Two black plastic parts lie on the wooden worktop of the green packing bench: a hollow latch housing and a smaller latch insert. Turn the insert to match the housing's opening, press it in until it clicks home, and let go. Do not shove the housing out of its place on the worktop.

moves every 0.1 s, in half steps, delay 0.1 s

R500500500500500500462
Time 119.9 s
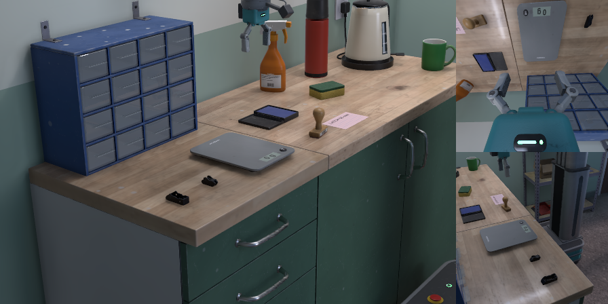C522 R513611691500600500436500423070e538562695

R491500482497500505500
R473498455496500513500
R455496429491498522500
R442494409488498530500
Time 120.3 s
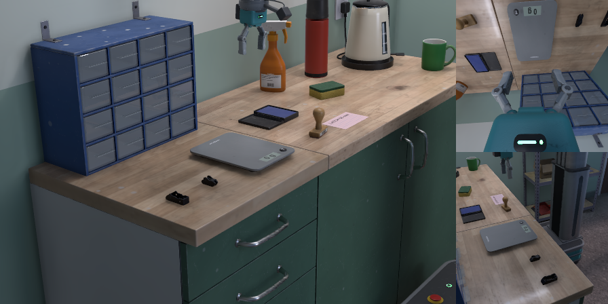C522 R509611684493600498436493423058e538562691

R437488398488498534500
R435484392487498536500
R438480398488498534500
R442478409489498532500
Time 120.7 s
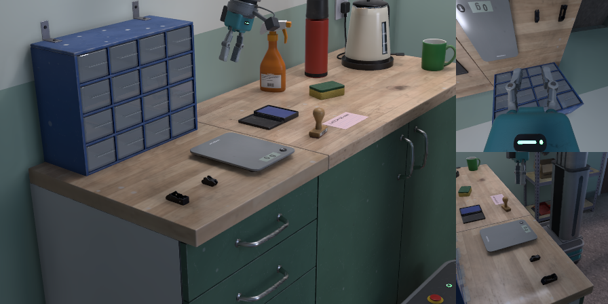C522 R495608662469594488442471424032e535562676

R453480423489498526500
R464482442492500521500
R477488464496500513500
R492494485
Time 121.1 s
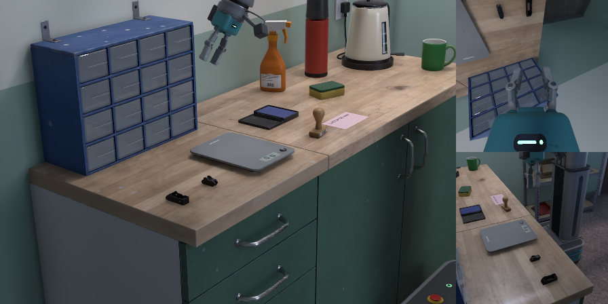C522 R486604647453586482449457426032e533562664

hold
hold
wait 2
R500502500
R500510500e499510502
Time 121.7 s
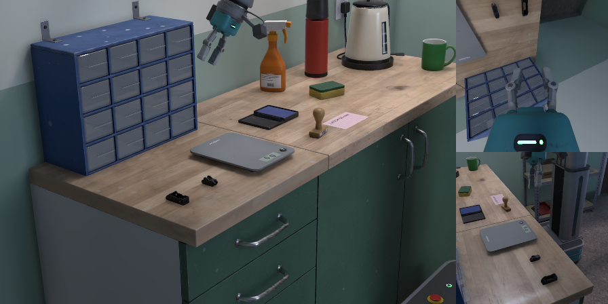C522 R485604646452586482449456426032e533562663

R500520500e501522503
R500530500e501532503
R500540500e499538502
R500550500e497544501
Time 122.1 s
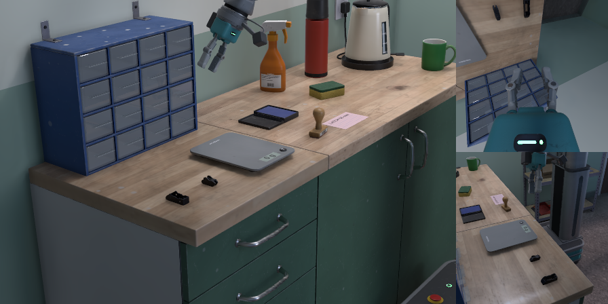C522 R485609646452586482449456426032e533566663

R500556500e494544499
R500556500499500502500e496544500
R500552500e499544502
R500552500e499542502
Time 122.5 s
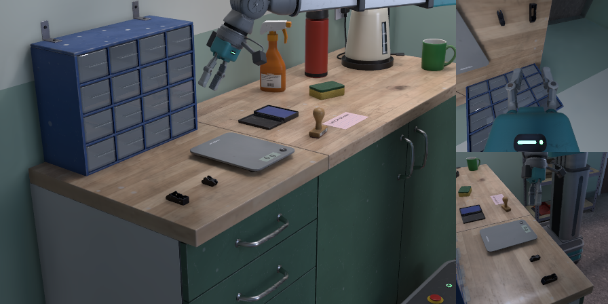C522 R485620646453587482449457426032e532576663

R500552500e499542502
R500552500e499542502
R500554500e497544501
R500554500e499542502
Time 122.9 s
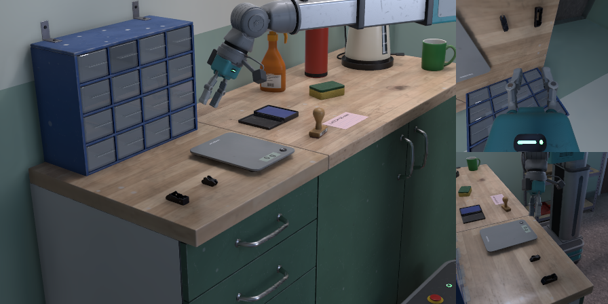C522 R485630646453586482449457426032e532586663

R500552500e500544500
R500550500e502542501
R500552500e500542500
R500554500e499542502
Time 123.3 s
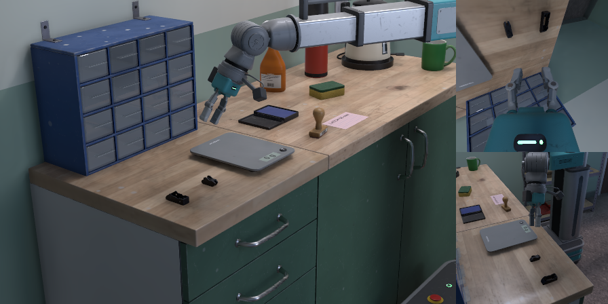C522 R485638646453586482449457426032e532596663

R500552500e500542500
R502552501e500544500
R502552501e500544500
R500552500e500542500
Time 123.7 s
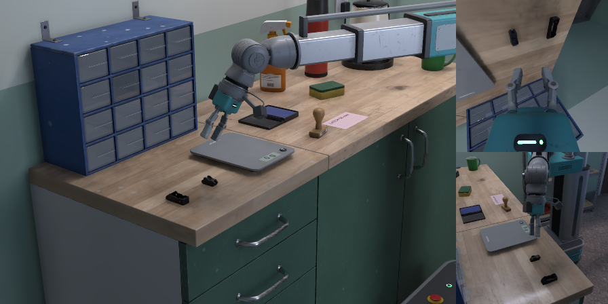C522 R485650646453586482449457426032e532606663

R500548500e500544500
R500538500e505542503
R500524500e504528502
R500510500e500512500
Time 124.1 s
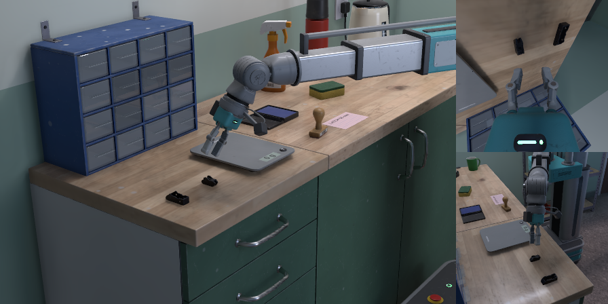C522 R485659646452586482449456426032e533616663

hold
hold
R498510499503500488500
R496520498508502475500
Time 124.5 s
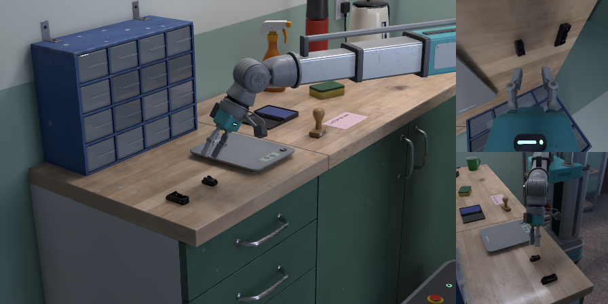C522 R485659646452586482449456426032e533617663

R495528497513502464500
R495526497515502456500
R495520497515502456500
R496512498514502462500
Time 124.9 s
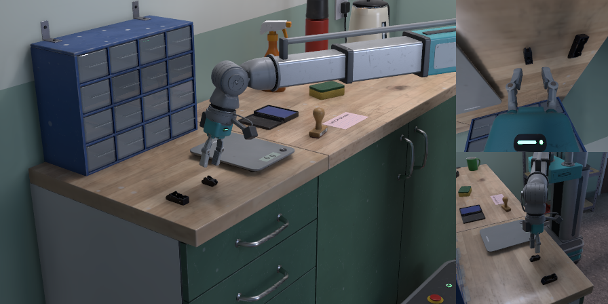C522 R484665645479597491439480424032e521617658

R499506497512502470500
R496502498510502476500
R498500499504502487500
hold
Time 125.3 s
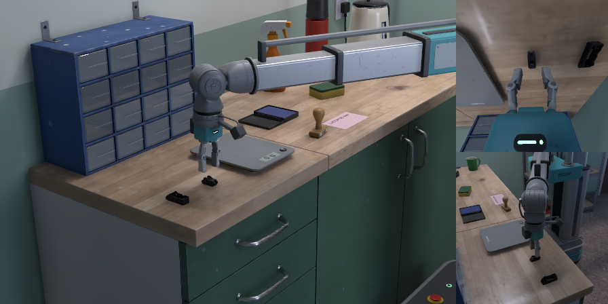C522 R483666645499600500435499424032e508617653

hold
hold
hold
R500510500e498510499
R500524500e498524499
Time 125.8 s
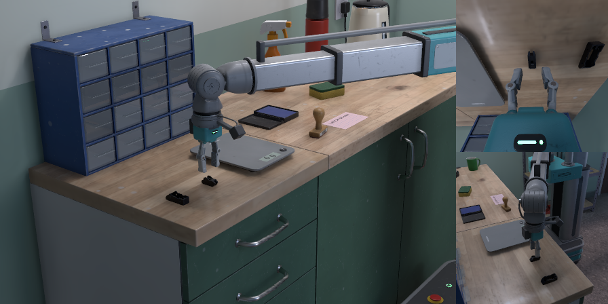C522 R484666645500600499435499424032e508617653

R500532500e498532499
R500528500e498528499
R500516500e498516499
hold
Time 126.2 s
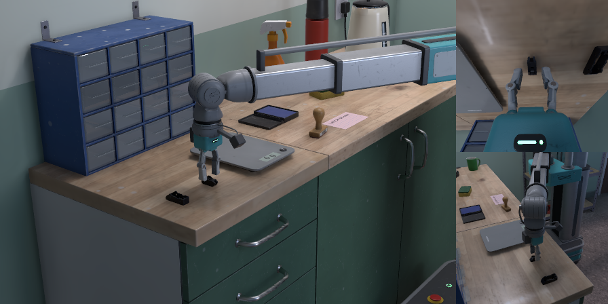C522 R484672645500600499435499424032e508623653

hold
R500498500501500498468
hold
R500498500500500500500
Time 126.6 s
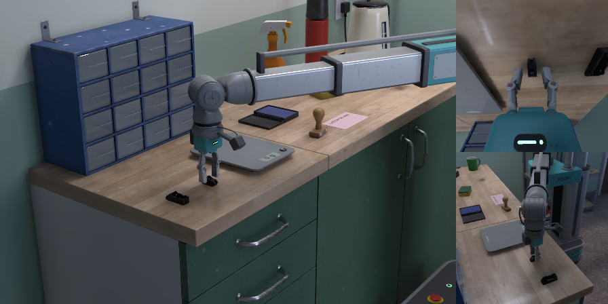C522 R484673645500600500435500424031e507624653

hold
R500500500
hold
hold
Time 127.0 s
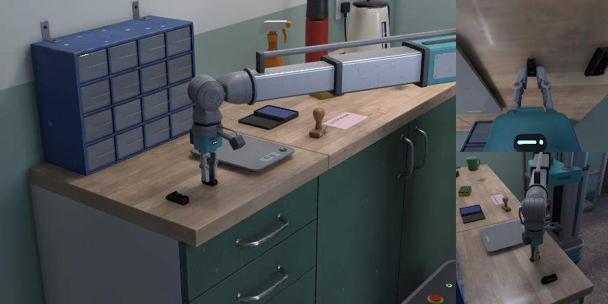C522 R484672645500600500435500424014e507624653

hold
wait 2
R500498500
R500494500
R500492500
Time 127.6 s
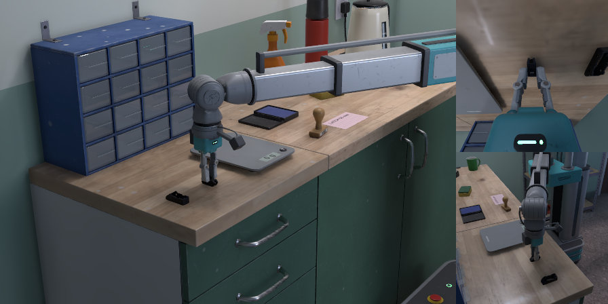C522 R484672645500600500435500424014e507623653

R500494500
hold
hold
hold
R492498489488500488500
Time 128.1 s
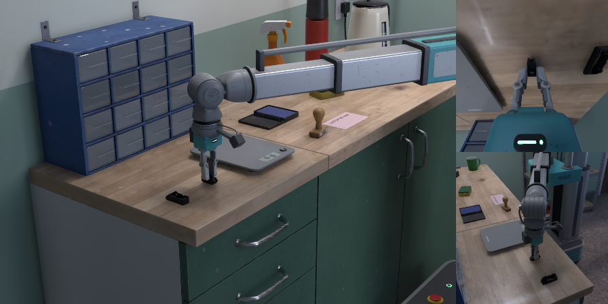C522 R484671645500600500435500424014e507622653

R485494477477500473500
R476488468471500464500
R471480464468500462500
R468476462472500466500
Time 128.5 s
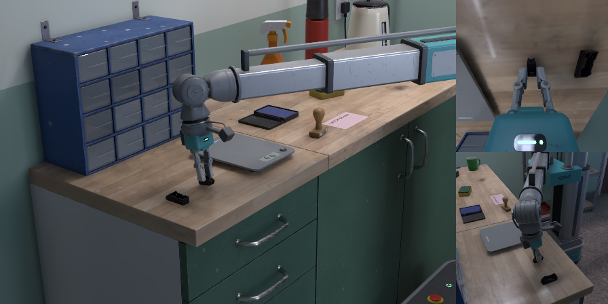C522 R481670640517598486435500424014e497622655

R468478460479500474500
R468486460488500488500
R468496462
R470498465
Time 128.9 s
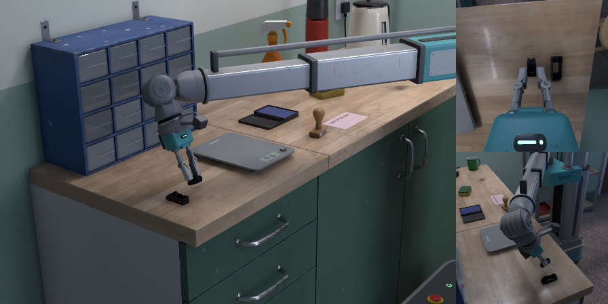C522 R474666632535589471435500424014e481622653

R473500469500500500500
R477500475
R485500481
R492498489
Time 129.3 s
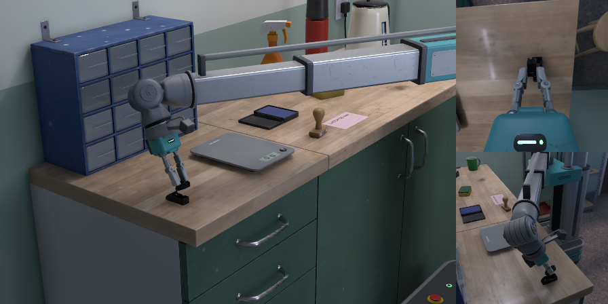C522 R468666626535589471435500424014e474622647

hold
hold
hold
R499504502505500504500
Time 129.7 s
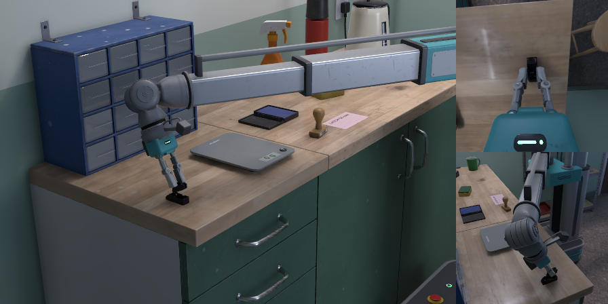C522 R466666624535589471435500424014e473622645

R499508502508500511500
R499508502508498511500
R498508504507500508500
R496508503507500508500
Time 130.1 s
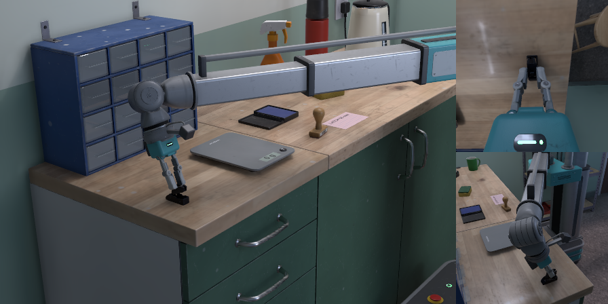C522 R466667624530592475436500423014e476622644

R497506501509500509500
R499506502508500511500
R500506500508500511500
R501506498508500511500
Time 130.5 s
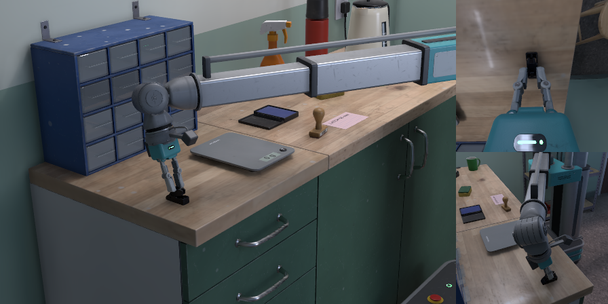C522 R466669624524595480436500424014e478622642

R501504498507500508500
R503502499505500507500
R503502499505500507500
R503504499510500512500
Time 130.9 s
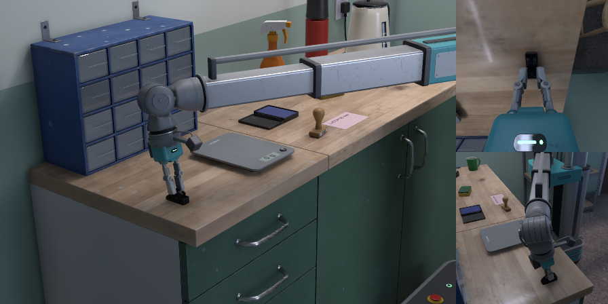C522 R466670624517598486436500423014e481623639

R501504498513500515500
R503504499513500515500
R504502497513500515500
R504502497512500512500
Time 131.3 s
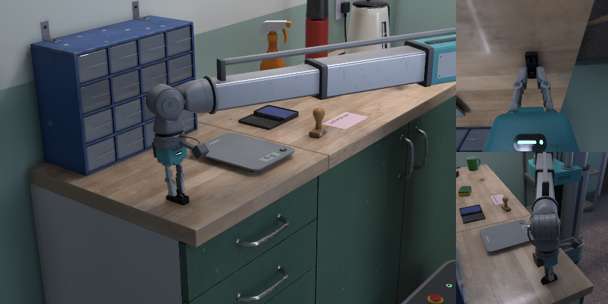C522 R466671624506600495436500424014e486622636

R502500496508500511500
R501500498504500506500
hold
hold
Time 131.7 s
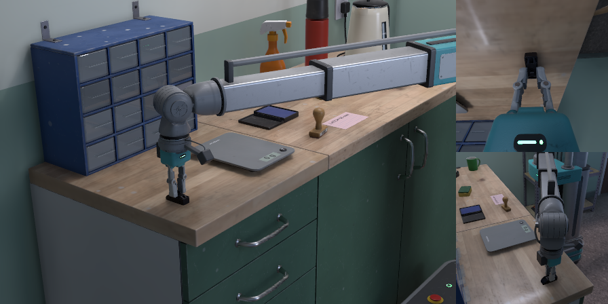C522 R467671623500600500436500423014e490623633

R500498500500500500510
R500498500500500500508
hold
hold
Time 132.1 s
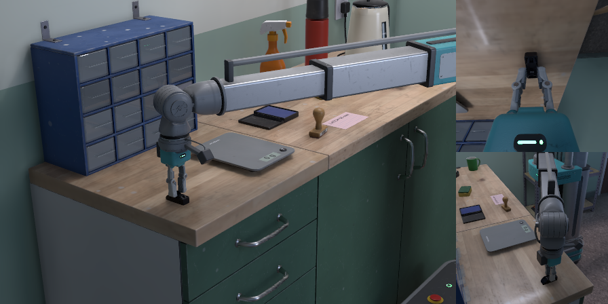C522 R467671623500600500436500423020e490622633

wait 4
R500498500
R500492500e500492500
R500486500e500488500
hold
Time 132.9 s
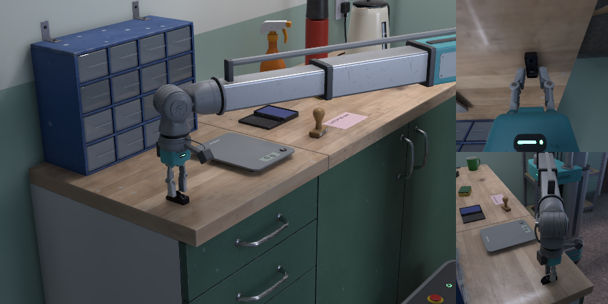C522 R467671623500600500436500423022e490622633

hold
hold
R502500501500500500478
hold
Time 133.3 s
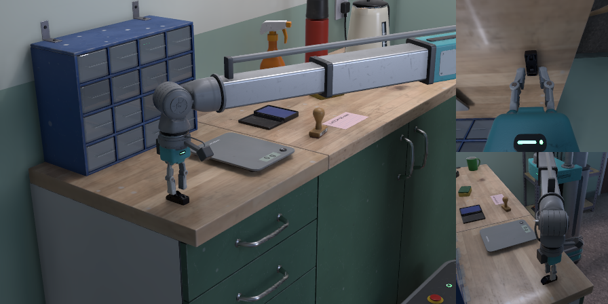C522 R467669623500600500436500423022e490621633

hold
hold
hold
hold
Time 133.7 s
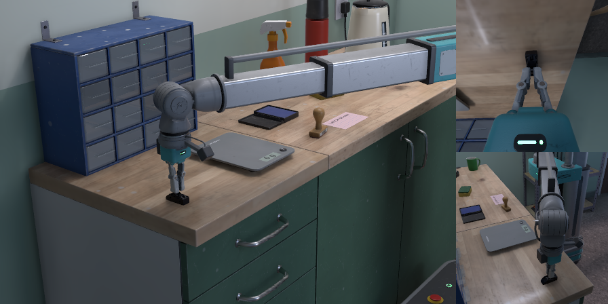C522 R467669623500600500436500423000e490621633

hold
hold
R500502500
R500510500e498510499
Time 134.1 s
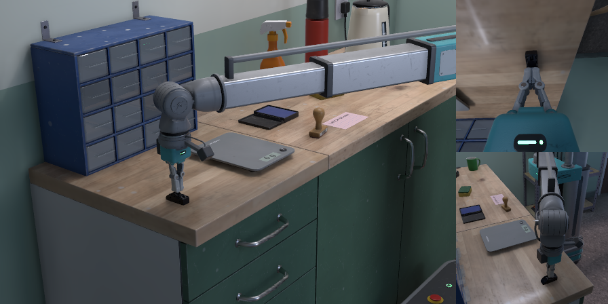C522 R467669623500600500436500423000e490621633

R500518500e498518499
R500520500e498520499
hold
R498512499
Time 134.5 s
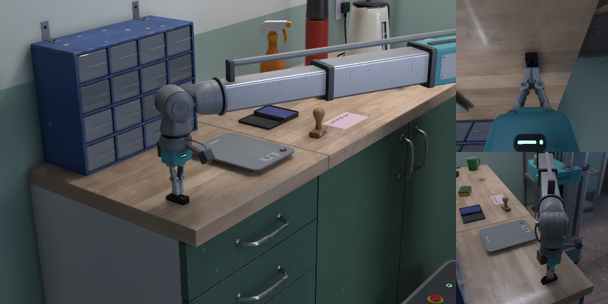C522 R467671623499600500436499423000e490623633

hold
hold
R498508499
R498500499e499490502
R498482499e499474502
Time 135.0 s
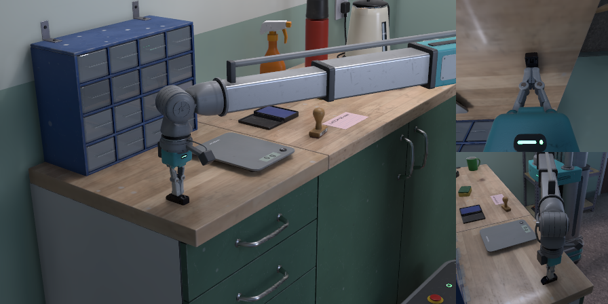C522 R467671623498600500436499423000e490624632

R498462499e499460502
R502444501e498454499
R502440501e500454500
R498448499e498456499
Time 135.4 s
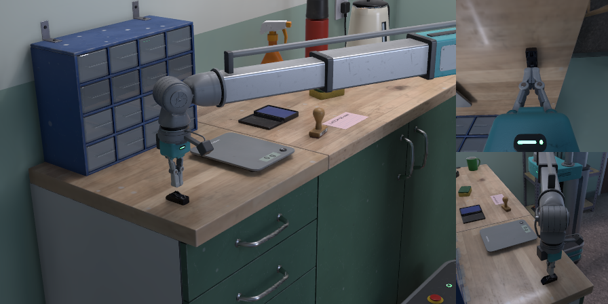C522 R467665623500600500436500423000e490616633

R500458500e498458499
R502474501e500476500
hold
hold
